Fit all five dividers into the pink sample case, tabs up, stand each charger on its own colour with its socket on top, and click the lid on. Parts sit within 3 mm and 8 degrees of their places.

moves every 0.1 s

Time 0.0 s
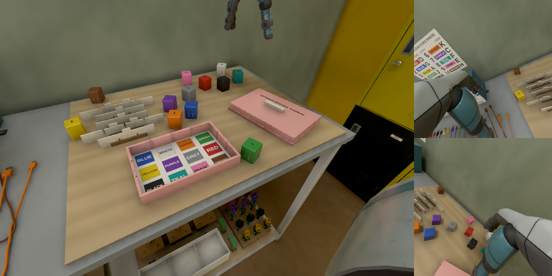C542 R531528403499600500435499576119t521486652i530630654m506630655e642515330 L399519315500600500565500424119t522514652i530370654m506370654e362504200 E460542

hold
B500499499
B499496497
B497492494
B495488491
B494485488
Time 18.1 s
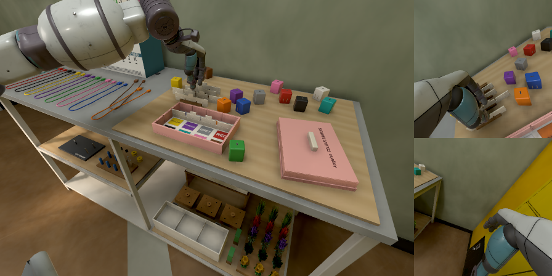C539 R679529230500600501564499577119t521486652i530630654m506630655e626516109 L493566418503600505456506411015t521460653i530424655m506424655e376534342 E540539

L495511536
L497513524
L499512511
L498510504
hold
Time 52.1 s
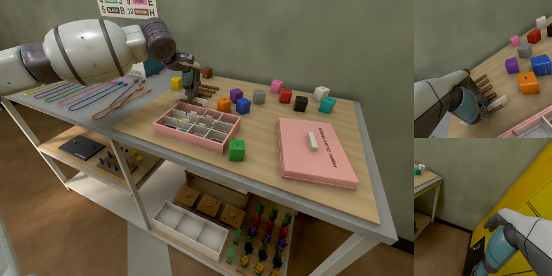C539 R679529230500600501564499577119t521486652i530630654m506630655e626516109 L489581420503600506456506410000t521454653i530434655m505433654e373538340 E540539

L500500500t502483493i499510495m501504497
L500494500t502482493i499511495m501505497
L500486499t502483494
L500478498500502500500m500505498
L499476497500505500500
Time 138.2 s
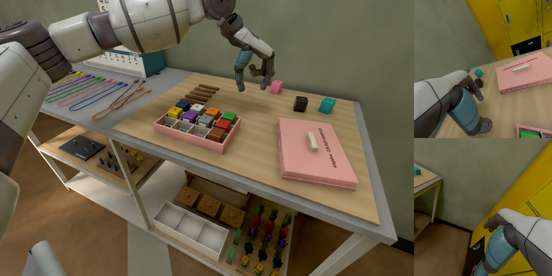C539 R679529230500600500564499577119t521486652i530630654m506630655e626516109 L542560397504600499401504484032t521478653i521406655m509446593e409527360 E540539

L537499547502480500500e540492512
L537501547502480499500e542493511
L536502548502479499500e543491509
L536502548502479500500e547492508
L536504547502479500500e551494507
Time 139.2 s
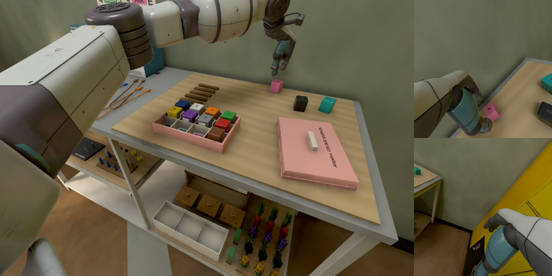C539 R679529230500600500564499577119t521486652i530630654m506630655e625515109 L577563442503600501432502426032t521478653i521406655m509445593e458520366 E540539

L508513512e513504499
L502511505
L500506501
L500503499
hold
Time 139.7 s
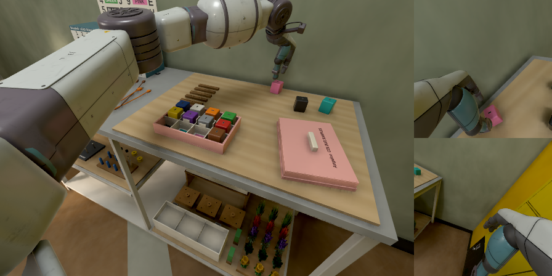C539 R679529230500600501564499577119t521486652i530630654m506630655e626516109 L580568446503600502434503425032t521478653i521406655m509445593e462522366 E540539

hold
L500504500
L500509500
L500515500
L501516500t500498500i500503500
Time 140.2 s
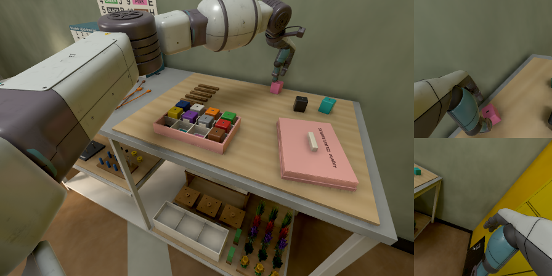C539 R679529230500600501564499577119t521486652i530630654m506630655e626516109 L580571445503600502434504425032t521478653i521406655m509445593e461524367 E540539

L500515500t500494500i501506500
L500512500501501500500i501507500
L499508500t500495500i501507500
L500504500t500496500i501506500
Lt500496500i501506500
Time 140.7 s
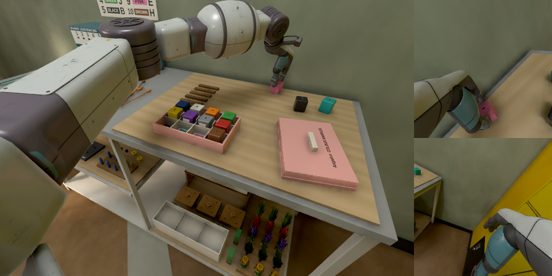C539 R679529230500600501564499577119t521486652i530630654m506630655e626516109 L580577445503600503434504425021t522471654i523414655m509445593e461526367 E540539

Lt500498499i500504499
L500501500t501494498i501507498m500500498
Lt501489497i501511497m500501496
L500499500t501488498i502511498
L500494500t501488498m500500496
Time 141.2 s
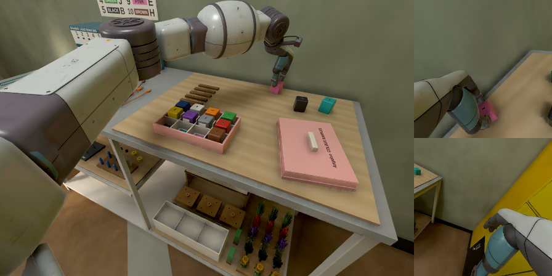C539 R679529230500600501564499577119t521486652i530630654m506630655e626516109 L580577445503600503434504425019t522471653i523416655m509446589e461527367 E540539

L499488499m500500496
L494480494500502500500i501512497m500500496
L488475488500505499500m500500496e481489501
L478474480500510499500e466490501
L471476472500514499500m500500496e455493500
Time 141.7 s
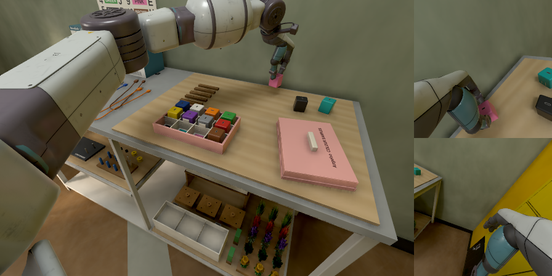C539 R679529230500600501564499577119t521486652i530630654m506630655e625516109 L574566439504600504427505432019t522471653i523417655m509446583e453522367 E540539

L465480466499517499500e447499498
L462483463499518499500e446501496
L461487462499518499500m500499498
L461489461499518499500
L460493461499519499500
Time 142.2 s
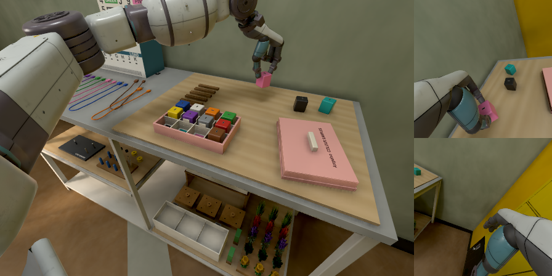C539 R679529230500600501564499577119t521486652i530630654m506630655e626516109 L555558420507600504410508458020t522471653i523417655m509445579e426524365 E540539

L460494461499519499500e454506489
L460495461498518499500e455506487
L460495460498518499500e458506486
L460497460498518499500e460508485
L461497461499518499500e462507484
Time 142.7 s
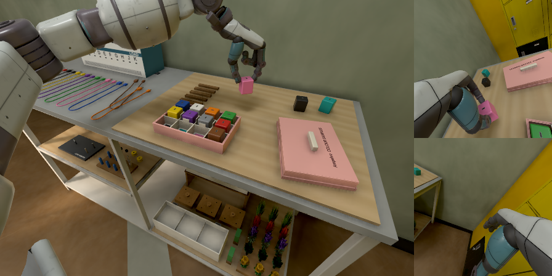C539 R679529230500600501564499577119t521486652i530630654m506630655e626516109 L534556400510599502401510488020t522471653i523417655m509445579e402527358 E540539

L460499461499519500500e464507483
L460500460498519500500
L460500460498518499500
L460503460498518499500
L460503461499519500500
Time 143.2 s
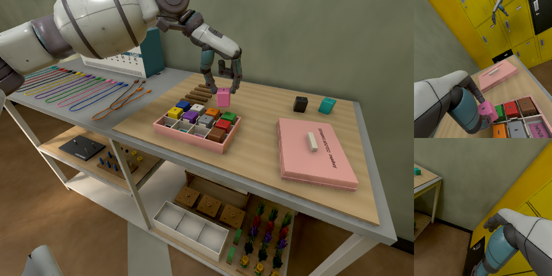C539 R679530230500600501564499577119t521486652i530630654m506630655e626516109 L514556380512599499403512520020t522471653i523417655m509445579e384532348 E540539

L461504461499519500500
L464506463499517500500
L467508467498515500500
L475511475498510500500
L484513484499505500500
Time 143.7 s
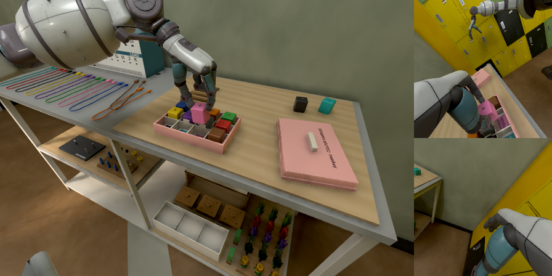C539 R679530230500600501564499577119t521486652i530630654m506630655e626516109 L498560363513599496410513542020t522471653i523417655m509445579e370534337 E540539

L492512492
L498509498
L500506500
hold
hold
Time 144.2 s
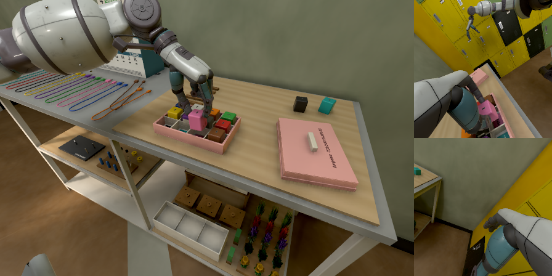C539 R679530230500600501564499577119t521486652i530630654m506630655e626516109 L497564362512599496411513543020t522471653i523417655m509445579e368534335 E540539

hold
L499503501499500500500
L499508502
L499515501
L500521500500500499500
L500522500
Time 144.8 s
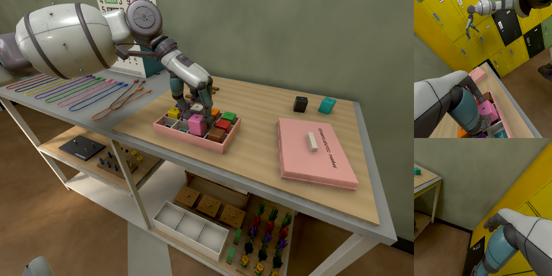C539 R679530230500600501564499577119t521486652i530630654m506630655e626516109 L497569362513599495411514543020t522471653i523417655m509445579e367535335 E540539

L500520500t501491498i501508498m500499500
L500513500t500497500i500503500m500499500
L500507500t500501500i500499500m500501500
Lm500501500
Lt500501500
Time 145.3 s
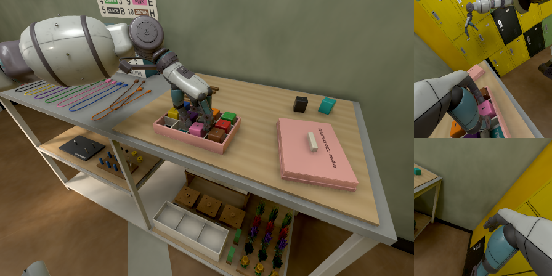C539 R679530230500600501564499577119t521486652i530630654m506630655e626516109 L497576363513599495411514543022t521472653i522414655m509445579e366535334 E540539

Lt500501500i500499500
Lt501503500i500498500
L500499500
L500493500t500501500
L501487500
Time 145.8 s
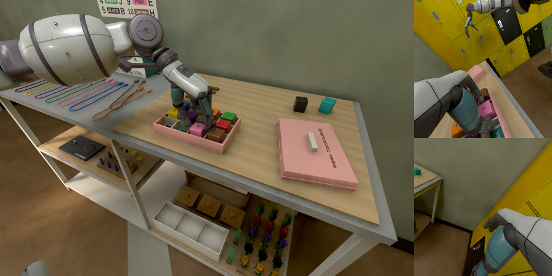C539 R679530230500600501564499577119t521486652i530630654m506630655e626516109 L497574363513599495411514543026t522475653i522412655m509445579e366535334 E540539

L505480502t499503500i499495500m500500504
L512477504500498501500i499494500m500500507
L527479510500493501500m500502509
Re500500501 L541484514500488501500t500501500m499500508e527494523
L551489518500484501500m499500506
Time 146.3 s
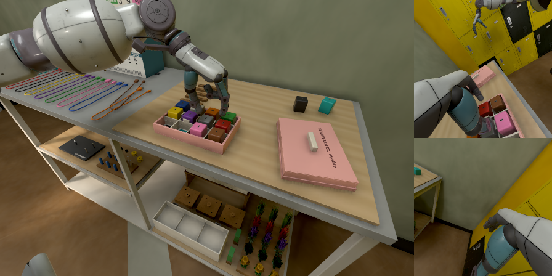C539 R679529230500600500564499577119t521486652i530630654m506630655e626515109 L508564367512599496407513533031t521477653i521407655m509446590e374534341 E540539

L557489521500481501500m500499504
L559491520500481501500
L556495520500482501500
L556496519501482501500e542489523
L556497520501482500500
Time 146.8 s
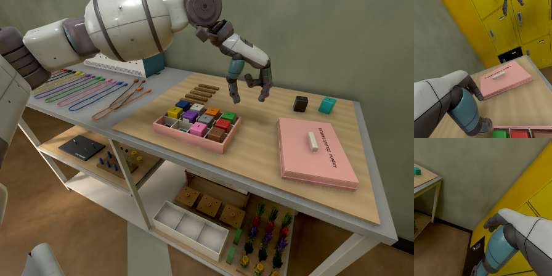C539 R679529230500600500564499577119t521486652i530630654m506630655e626515109 L537561377509600498400509501031t521478653i521406655m509446592e396530355 E540539

L556498519501482500500
L556500519501482501500
L557500520501482501500e550487516
L557500520501482501500e554487514
L556500520501482501500e554486511
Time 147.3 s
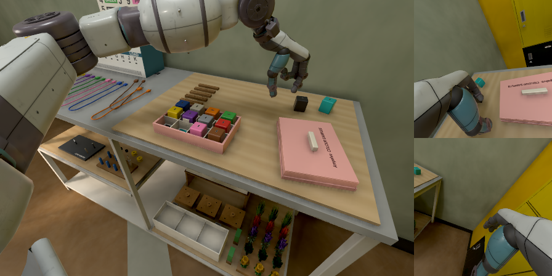C539 R679529230500600500564499577119t521486652i530630654m506630655e625515109 L566560387507600499405507471031t521478653i521406655m509446592e422524364 E540539

L556501519501482501500
L556502520502482501500
L556504520502482501500e560491503
L557505520501482501500e561490499
L556505520501483501500e564491496
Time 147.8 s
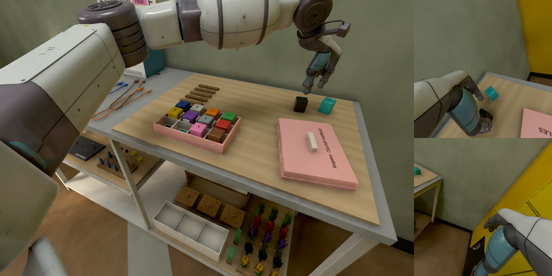C539 R679530230500600500564499577119t521486652i530630654m506630655e626516109 L595562398504600500418504443031t521478653i521406655m509446592e453520367 E540539

L554507519502483501500e562496493
L549511517502484501500e560500491
L539511513502489500500e546499491
L526512509
L511512506501498500500
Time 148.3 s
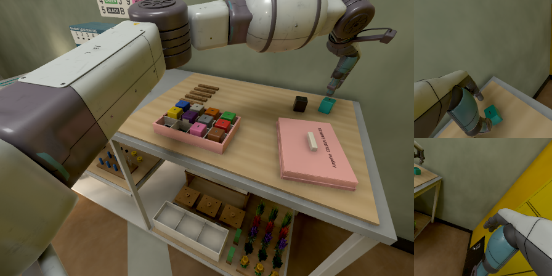C539 R679530230500600501564499577119t521486652i530630654m506630655e625515109 L614567404502600501430503429031t521478653i521406655m509446592e480518363 E540539

L503510503
L500506501
L500503500501500499500
hold
hold
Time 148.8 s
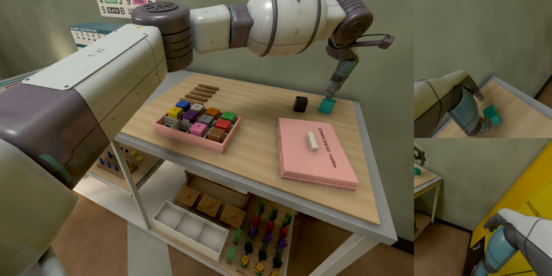C539 R679530230500600501564499577119t521486652i530630654m506630655e626516109 L615569405503600502430504428031t521478653i521406655m509446592e481520363 E540539

L500504500
L500509501500501500500
L500514501
L500516501t500498500i500503500
L500515500t500495500i501507500
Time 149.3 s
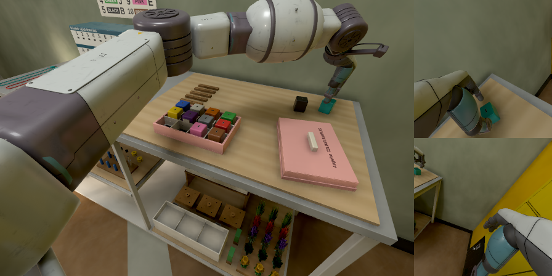C539 R679530230500600501564499577119t521486652i530630654m506630655e626516109 L615574405503600502430504429030t521477653i522408655m509446592e480522363 E540539

L500512500
L500508500t500496500i501507500
L500504500t500496500i501506500
L500501500i501506500
Lt500499500i500503499
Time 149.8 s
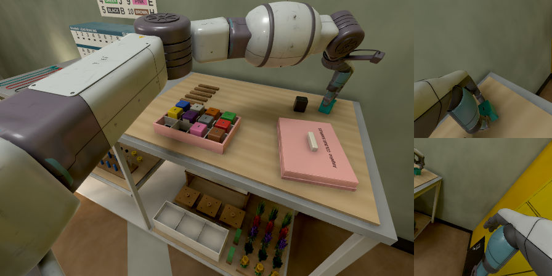C539 R679529230500600501564499577119t521486652i530630654m506630655e626516109 L615577405503600502430504429021t521472653i523416655m509446592e480524363 E540539

L500501500t500495499i500507498m500500499
Lt501490498i501511497m500501496
Lt501488497i502511497
Lt501488498i502512498m500500496
L500497500m500500496
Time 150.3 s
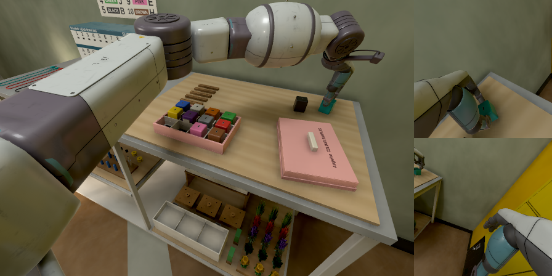C539 R679530230500600501564499577119t521486652i530630654m506630655e626516109 L615577405503600502430504429019t522471653i523417655m509446588e480524363 E540539

L500490500m500500496
L495482499500501500500i501512497m500500496e494488500
L488475496500503500500
L476471493500507500500m500500496
L463472491500511499500
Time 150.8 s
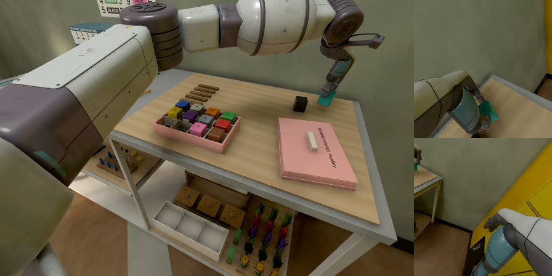C539 R679530230500600501564499577119t521486652i530630654m506630655e625516109 L608567403503600503425504434020t521472653i523418655m509446581e474520364 E540539

L453476489500514499500
L447480487500515499500m500499498e439497506
L446483485499516499500e439498503
L444487484499516499500
L444489485499516499500
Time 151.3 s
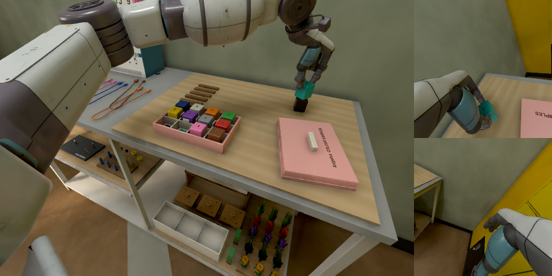C539 R679529230500600501564499577119t521486652i530630654m506630655e626516109 L581557396507600503411507456020t521472653i523418655m509445579e444519367 E540539

L443492485498516500500
Re500500500 L443493485498516500500e445508492
L443495485499516500500e446508490
L443495485499516499500e446509487
L443496484498516499500e448509485
